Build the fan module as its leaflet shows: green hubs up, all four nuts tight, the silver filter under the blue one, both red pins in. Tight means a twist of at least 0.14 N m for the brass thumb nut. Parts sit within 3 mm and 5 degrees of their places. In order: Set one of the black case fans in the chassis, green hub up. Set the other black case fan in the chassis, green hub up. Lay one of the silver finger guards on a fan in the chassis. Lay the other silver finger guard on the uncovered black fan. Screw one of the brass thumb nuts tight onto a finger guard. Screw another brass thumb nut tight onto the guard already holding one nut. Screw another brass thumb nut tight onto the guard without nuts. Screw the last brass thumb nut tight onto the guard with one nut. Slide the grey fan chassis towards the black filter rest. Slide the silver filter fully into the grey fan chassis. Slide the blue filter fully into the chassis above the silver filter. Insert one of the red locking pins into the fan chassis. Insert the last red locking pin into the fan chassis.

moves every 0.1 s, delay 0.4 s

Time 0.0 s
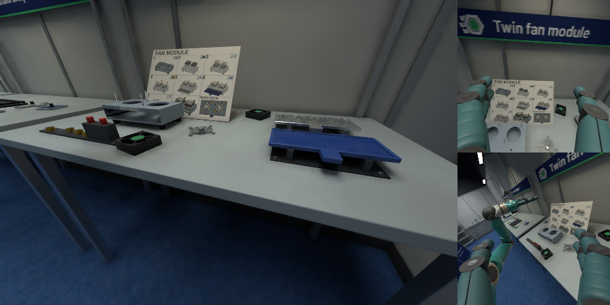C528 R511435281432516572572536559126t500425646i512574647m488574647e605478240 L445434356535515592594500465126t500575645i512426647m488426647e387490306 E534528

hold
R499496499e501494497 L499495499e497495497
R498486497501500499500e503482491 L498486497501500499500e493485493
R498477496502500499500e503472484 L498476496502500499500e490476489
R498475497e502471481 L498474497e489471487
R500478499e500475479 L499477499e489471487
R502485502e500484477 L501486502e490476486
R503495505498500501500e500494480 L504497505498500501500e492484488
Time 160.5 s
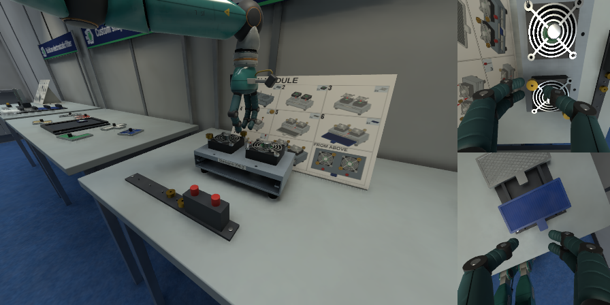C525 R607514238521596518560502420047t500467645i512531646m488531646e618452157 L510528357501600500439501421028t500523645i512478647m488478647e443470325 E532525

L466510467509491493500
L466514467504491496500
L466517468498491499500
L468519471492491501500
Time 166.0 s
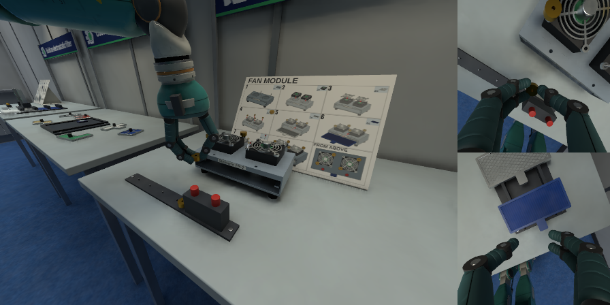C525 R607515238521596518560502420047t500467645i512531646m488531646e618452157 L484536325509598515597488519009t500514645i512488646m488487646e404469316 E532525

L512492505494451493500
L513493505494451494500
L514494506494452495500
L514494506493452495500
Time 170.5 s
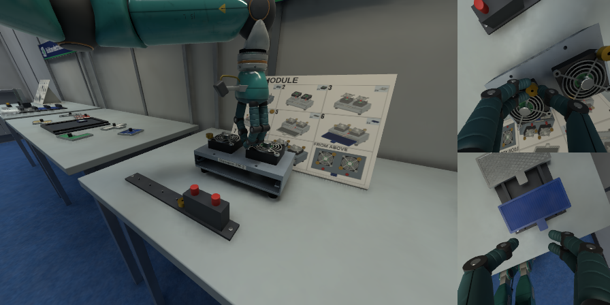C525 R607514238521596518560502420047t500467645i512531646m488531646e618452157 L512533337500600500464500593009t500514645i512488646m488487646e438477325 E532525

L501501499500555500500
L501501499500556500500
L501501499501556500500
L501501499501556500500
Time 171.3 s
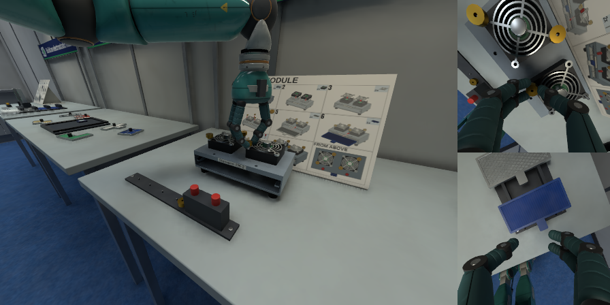C525 R607514238521596518560502420047t500467645i512531646m488531646e618452157 L513533336500600500596500527009t500514645i512488646m488487646e439476325 E532525

L500501499500556500500
L500501499500555500500
L499501499500555500500
L499501499500556501500
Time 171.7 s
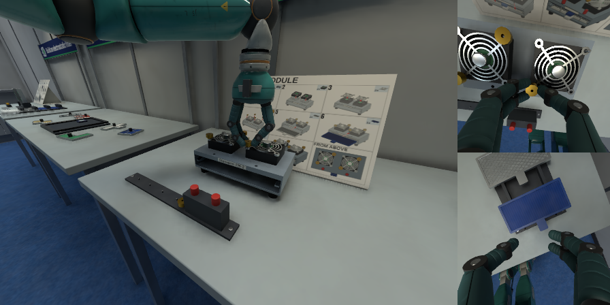C525 R607514238521596518560502420047t500467645i512531646m488531646e618452157 L513533336500600500585500447009t500513645i512487646m488487646e439475325 E532525

L499501500500556501500
L499501500500555500500
L499501500500555500500
L499501500500555500500
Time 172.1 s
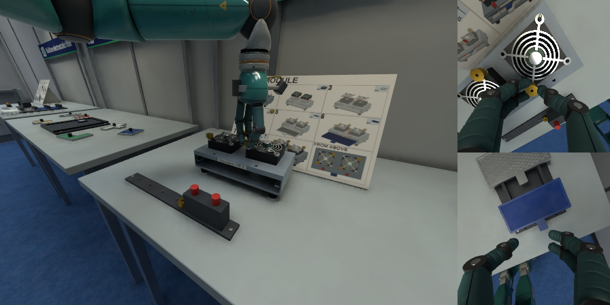C525 R607514238521596518560502420047t500467645i512531646m488531646e618452157 L512533335500600500507500400009t500513645i512487646m488487646e439474325 E532525

L500501501500556501500
L500501501500552501500
L500501500500532500500
L500501500500512500500
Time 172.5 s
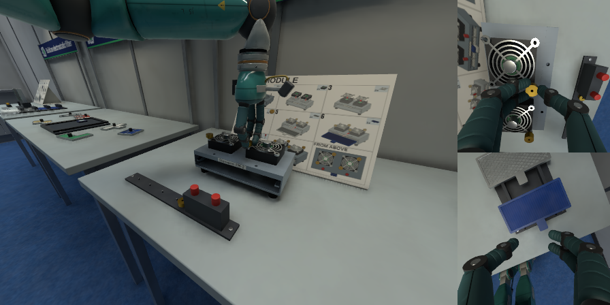C525 R607514238521596518560502420047t500467645i512531646m488531646e618452157 L512533336500600500439500421009t500513645i512487646m488487646e438474325 E532525

hold
hold
L500501500500499500500t500492496i500506498m500506498
L500501500500496500500t500497499i500502499m500502499
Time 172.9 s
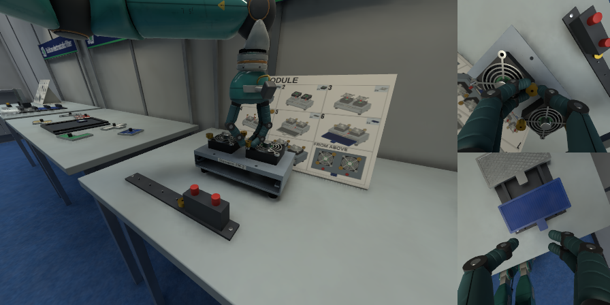C525 R607514238521596518560502420047t500467645i512531646m488531646e618452157 L512533336500600500403500477009t500514645i512488646m488487646e438473325 E532525

L500501499500487500500t500501500i500499500m500499500
L501500499500477500500t500502500i500498500m500498500
L501500500500463500500t500503500i500497500m500497500e501497500
L501500500500451499500t500504500i500495500m500496500
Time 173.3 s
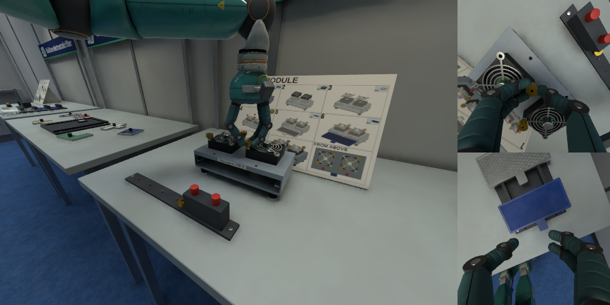C525 R607514238521596518560502420047t500467645i512531646m488531646e618452157 L512533336500600500402500479010t500514645i512488646m488487646e438473325 E532525

L501499500500446499500t500506500i500492500m500495500
L501499500500445500500i500494500
L501499501500445500500t500503500i500497500m500498500
L501499501500446499500
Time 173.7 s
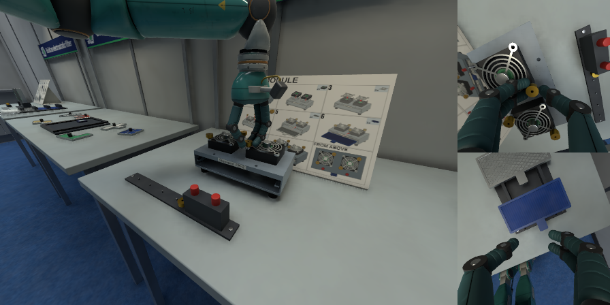C525 R607514238521596518560502420047t500467645i512531646m488531646e618452157 L512533336500600500420500439016t500517645i512485646m488483647e438473325 E532525

L500500500500446499500
L500500500500445500500
L500500501500445500500
L500501501500445499500
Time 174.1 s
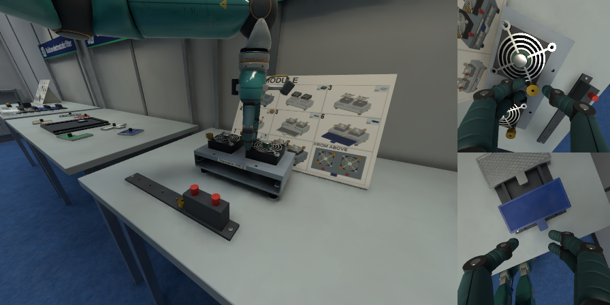C525 R607514238521596518560502420047t500467645i512531646m488531646e618452157 L512533336500600500490500400026t500522645i512479646m488479647e439473325 E532525

L500501500500446499500
L499500500500446499500
L500500500500445500500e500498500
L500500500499445500500
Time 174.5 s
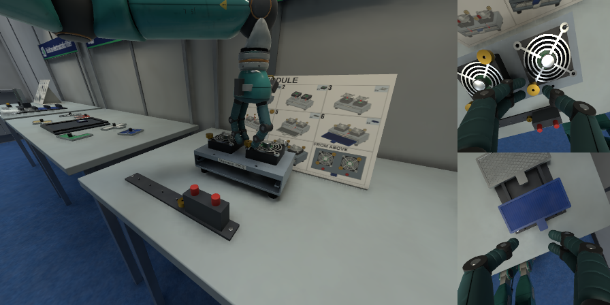C525 R607514238521596518560502420047t500467645i512531646m488531646e618452157 L512533336500600500566500425026t500522645i512479646m488479647e439474325 E532525

L500500500500446499500
L499501500500446500500
L500500500500445500500
L501500500500445499500
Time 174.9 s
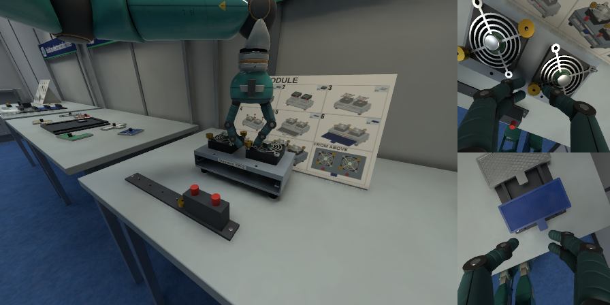C525 R607514238521596518560502420047t500467645i512531646m488531646e618452157 L512533336500600500600500498026t500522645i512479646m488479647e438475325 E532525

L500500500500446499500
L500500500500445500500
L500500500500445500500
L500500500500446499500
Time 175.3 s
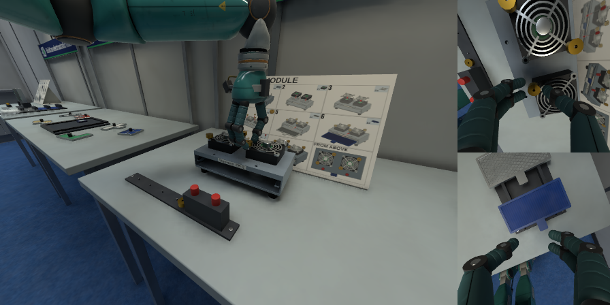C525 R607514238521596518560502420047t500467645i512531646m488531646e618452157 L512533336500600500562500579026t500522645i512479646m488479647e438476325 E532525

L500500500500446499500
L500500500499445500500
L500500500499445500500
L500500500500445499500e500499500
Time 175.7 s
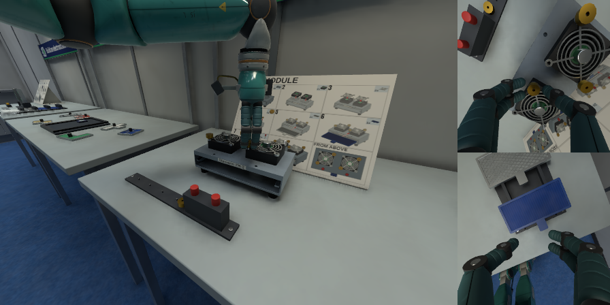C525 R607514238521596518560502420047t500467645i512531646m488531646e618452157 L512533336500600501495499600026t500522645i512479646m488479647e438477325 E532525

L500500500500446499500
L500500500500450500500
L500501500500468500500
hold
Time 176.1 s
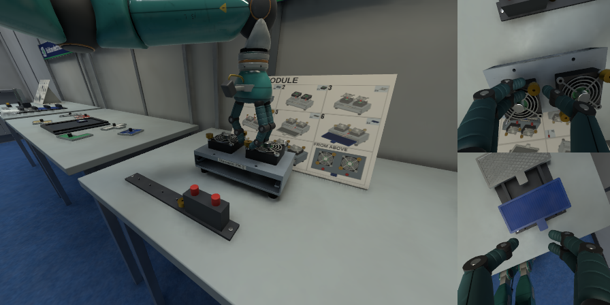C525 R607514238521596518560502420047t500467645i512531646m488531646e618452157 L512533336500600500423500564026t500522645i512479646m488479647e439478325 E532525

hold
L500500500500500500500
hold
L500500500t500496500i500504500m500504500
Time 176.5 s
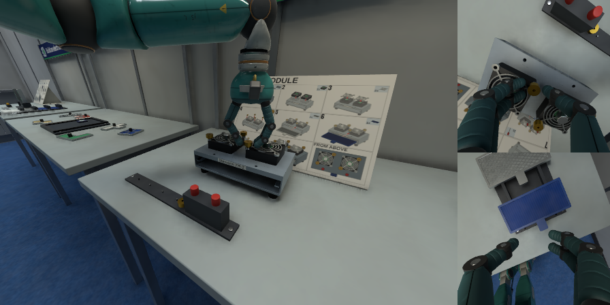C525 R607514238521596518560502420047t500467645i512531646m488531646e618452157 L512533336500600500401500510026t500522645i512479646m488479647e439478325 E532525

Lm500505500
Lt500495500i500505500m500505500
L500500500500501500500t500495500i500505500m500505500
Lt500501500i500505500m500505500
L500500500t500501500i500505500m500505500
L500500500500501500500i500505500m500506500
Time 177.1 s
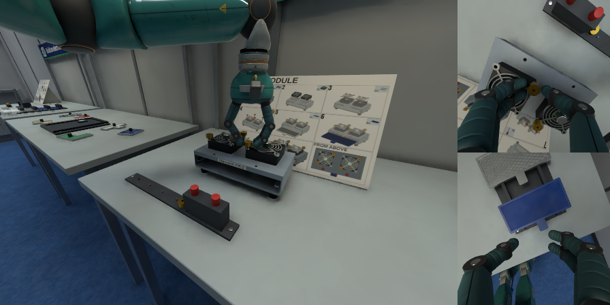C525 R607514238521596518560502420047t500467645i512531646m488531646e618452157 L512533336500600500401500510021t500520645i512481646m488482647e439478325 E532525

L500500500500502500500i500505500m500500499
L499500500500503500500t500497499i500501499m500502499
L499500500500508500500t500492498i500503498m500505498
L499500500500516500500t500491497i500505498m500507498
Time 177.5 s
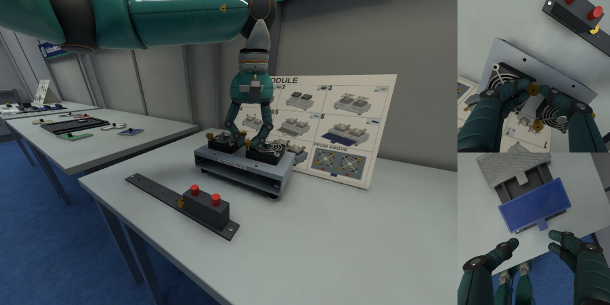C525 R607514238521596518560502420047t500467645i512531646m488531646e618452157 L512533336500600500401500511015t500519646i512487647m488487647e439478325 E532525

L500500500500532501500i500506498
L500500500500547501500i500507498
L500500500500554501500m500507498
L500500500500555500500
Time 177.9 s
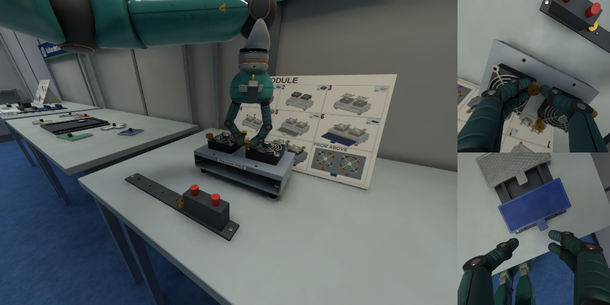C525 R607514238521596518560502420047t500467645i512531646m488531646e618452157 L512533336500600500402500518013t500518645i512487647m488488647e438478325 E532525

L500500500500555500500
L500500500500555500500m500506497
L500500500500555501500t500493497i500506497
L500500500500556501500
